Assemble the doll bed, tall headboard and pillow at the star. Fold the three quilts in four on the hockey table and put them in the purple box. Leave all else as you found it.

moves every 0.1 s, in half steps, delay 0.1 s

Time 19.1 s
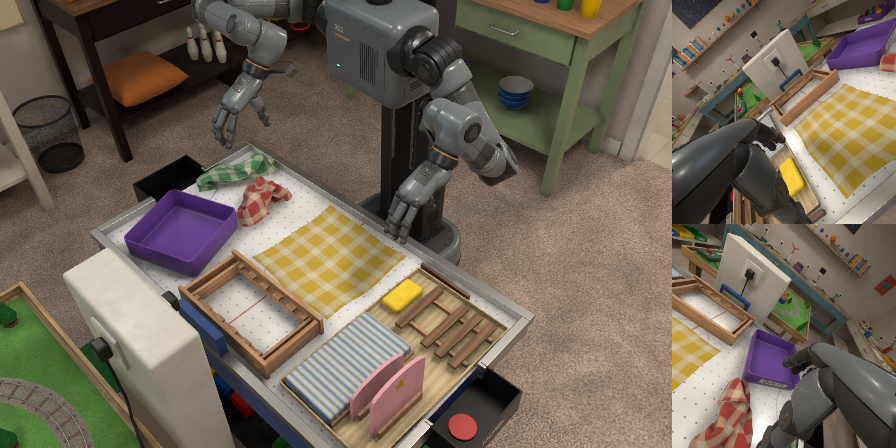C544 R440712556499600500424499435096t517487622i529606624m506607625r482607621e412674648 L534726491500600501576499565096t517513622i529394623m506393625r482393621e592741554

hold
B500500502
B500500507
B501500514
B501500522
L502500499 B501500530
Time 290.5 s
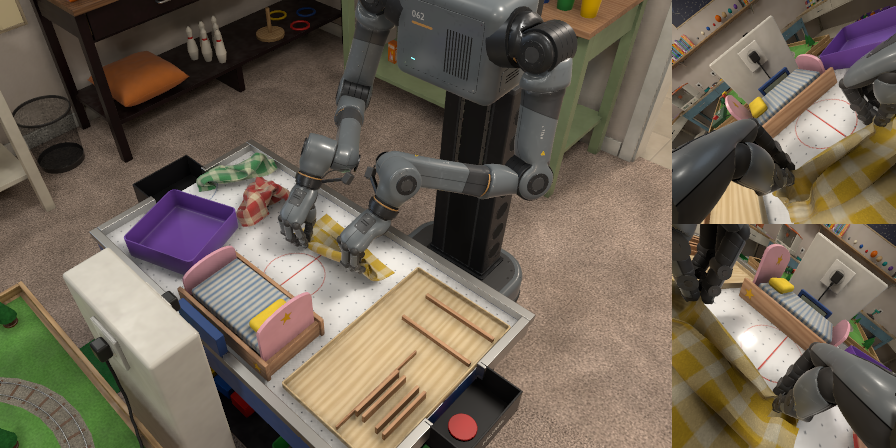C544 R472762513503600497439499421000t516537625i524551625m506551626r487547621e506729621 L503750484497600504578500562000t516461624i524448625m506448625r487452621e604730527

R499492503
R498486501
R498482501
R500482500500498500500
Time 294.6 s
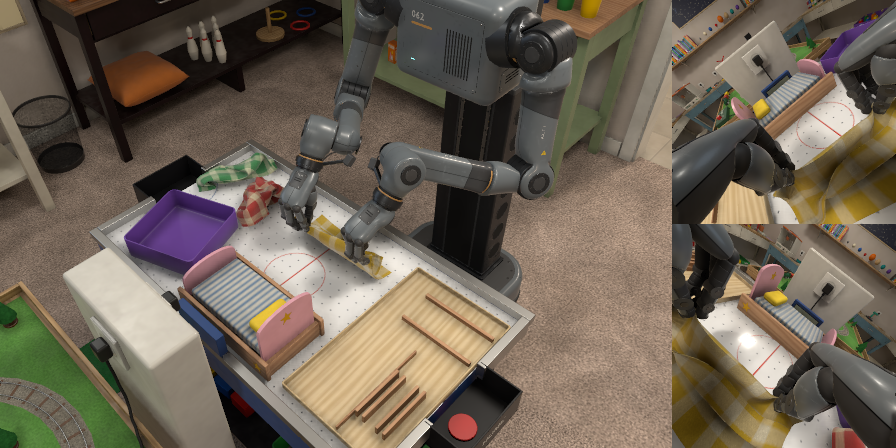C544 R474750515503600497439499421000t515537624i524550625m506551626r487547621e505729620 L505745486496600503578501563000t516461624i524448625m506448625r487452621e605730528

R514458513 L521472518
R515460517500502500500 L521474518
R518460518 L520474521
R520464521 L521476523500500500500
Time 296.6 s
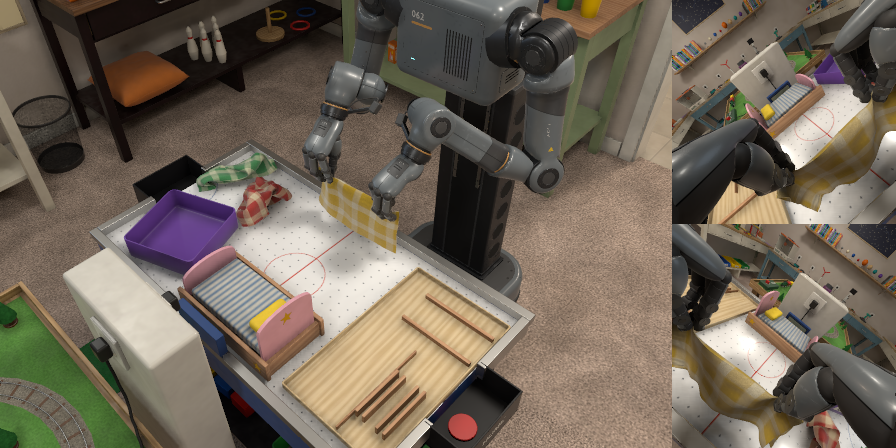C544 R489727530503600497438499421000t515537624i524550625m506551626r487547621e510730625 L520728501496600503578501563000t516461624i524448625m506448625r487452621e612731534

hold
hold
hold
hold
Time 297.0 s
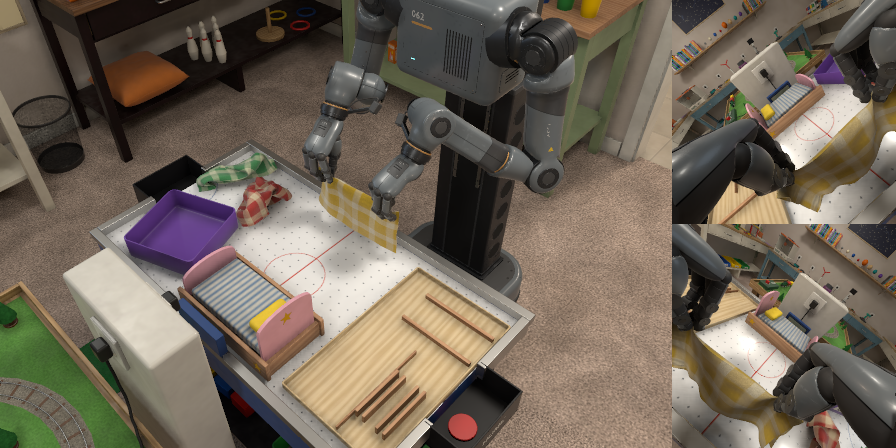C544 R489727530503600497438499421000t515537624i524550625m506551626r487547621e510730625 L520728501496600503578501563000t516461624i524448625m506448625r487452621e612731534

hold
hold
hold
hold
R497504499501500497500 L498504496
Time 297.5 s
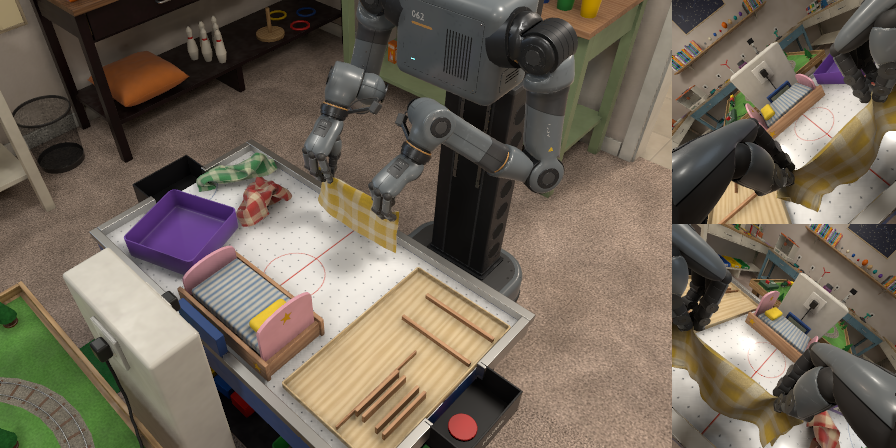C544 R489727530503600497438499421000t515537624i524550625m506551626r487547621e510730625 L520728501496600503578501563000t516461624i524448625m506448625r487452621e612731534

R495508496 L495508496502500499500
R492514493501500497500 L494512492
R489518492501500497500 L492516489503500496500
R486522491503500496500 L490522485504500495500
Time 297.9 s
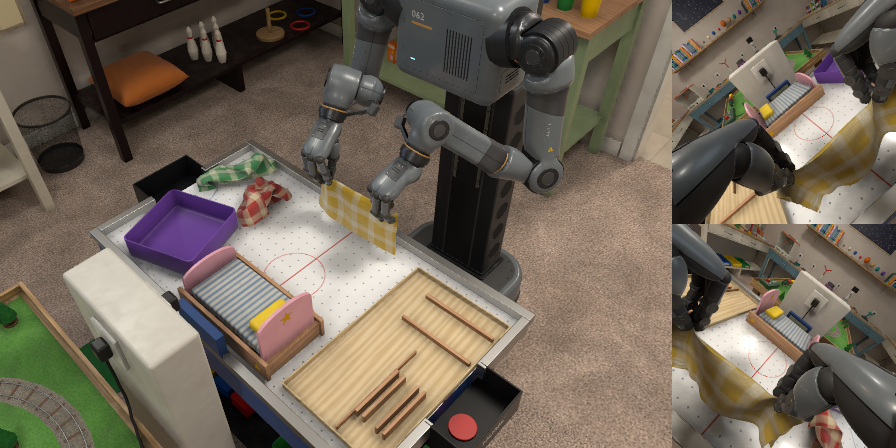C544 R488729530505600497438501421000t515537624i524550625m506551626r487547621e510730624 L519730500497600504578500563000t516461624i524448625m506448625r487452621e612731534

R484526490504498495500 L486526482504500495500
R482528487506498495500 L485526481504500495500
R480526483506500495500 L484526481506500495500
R480524483506500495500 L483524480507500492500
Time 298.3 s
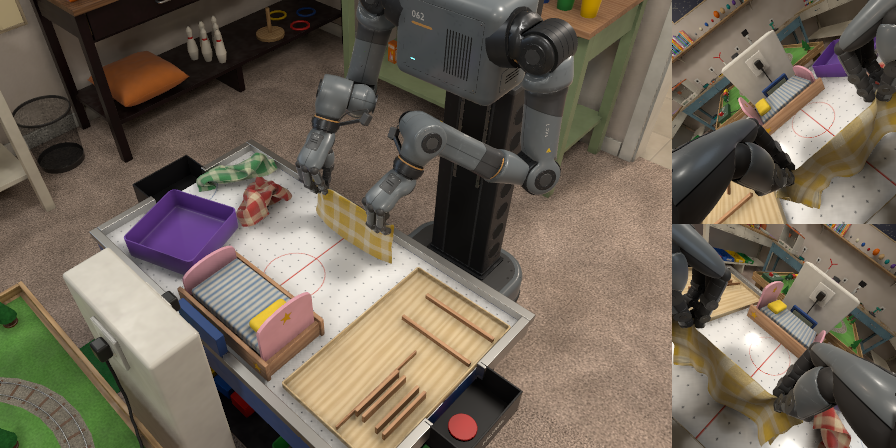C544 R485734527508600501439506421000t514537624i524550625m506551626r487547621e509730623 L517735497500600508578495562000t516461624i524448625m506448625r487452621e609731532

R482524482507500492500e481494481 L481524481507500492500
R481524481509500491500e466490482 L481524481507500492500e484492465
R479524482510500493500e457486486 L481524481509500491500e489488454
R479524482508500494500e468488485 L483524480509500491500e485488463
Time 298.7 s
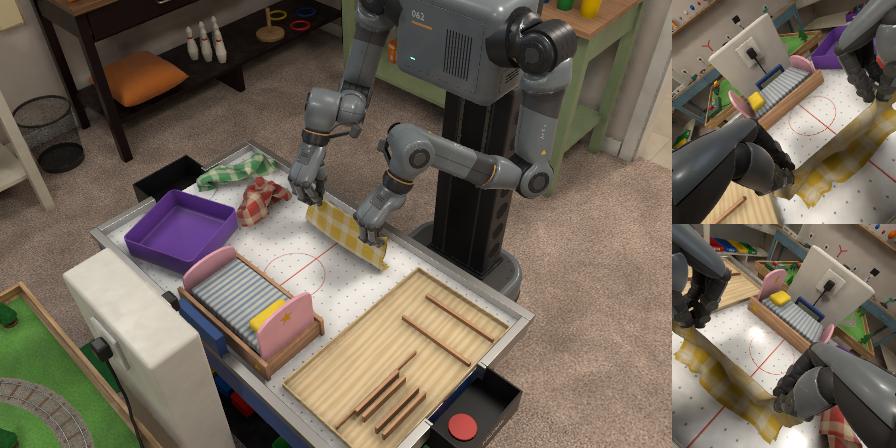C544 R481740523514599506440514421000t514537624i524550625m506551626r487547621e505729619 L513740493506599513577487562000t516461624i524448625m506448625r487452621e605730528

R482524482507500492500 L483524480507500492500
R482524482507500492500 L481524481507500492500
R480524483507500492500 L481524481508500494500
R479524482509500491500 L483524480508500494500
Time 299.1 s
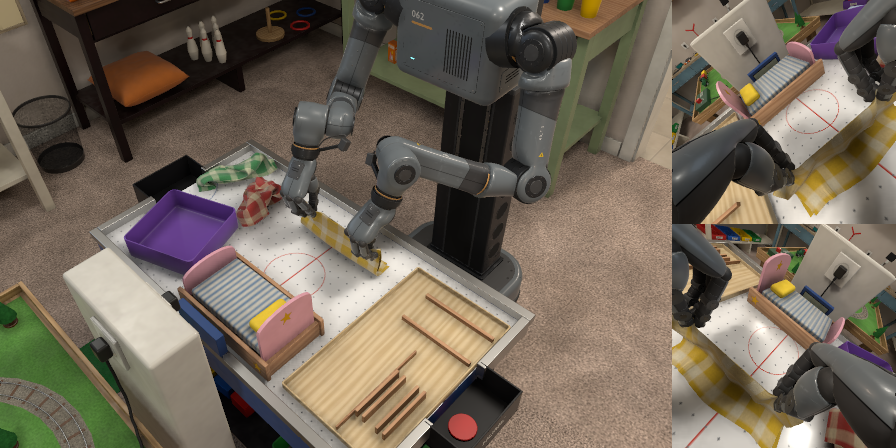C544 R477745519520597513441523423000t514537624i524551625m506551626r487547621e499726613 L509746489513597520576477560000t516460624i524448625m506448625r487452621e599727521

R481524481509500491500 L483524480509500491500
R481524481509500491500 L481524481509500491500
R482526482509500491500e473484478 L481524481509500491500
R482526482509500491500e462478484 L481524481509500491500
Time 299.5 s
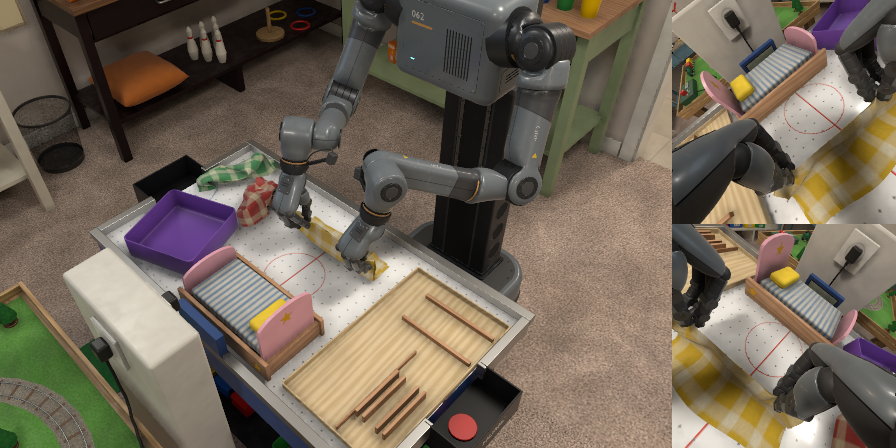C544 R473750516527594519443531424000t514537624i524551625m506551626r487547621e497725608 L505751485518595526575469559000t516460624i524448625m506448625r487452621e594726518

R480524483509500491500e469480480 L481524481509500491500
R480524483509500491500 L482526482507500492500e476482472
R482526482507500492500 L484526481507500492500e483478464
R485522483508500494500 L486520482507500492500e483478471
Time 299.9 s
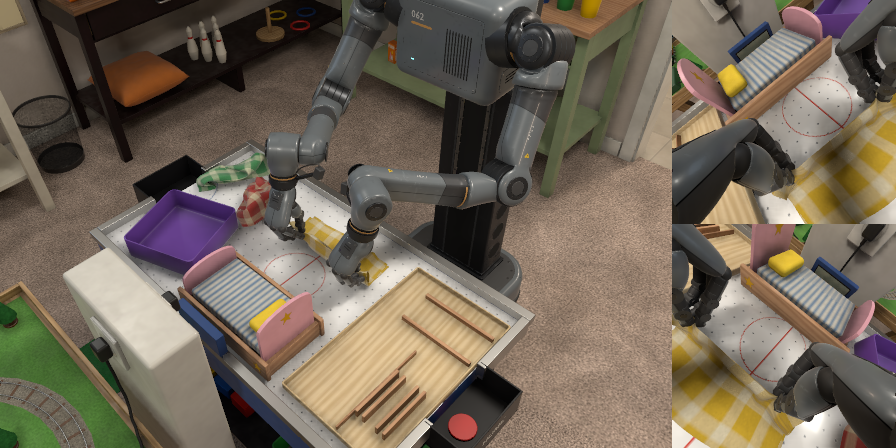C544 R469756511534590526445542427000t514537624i524551625m506551626r487547621e490720601 L501757481526591533572459556000t516460624i524448626m506448625r487452621e587721511

R486518487506500495500 L488516486506500495500
R491512491504500495500 L491514491504500495500
R493508495 L494510492503500496500
R496504497
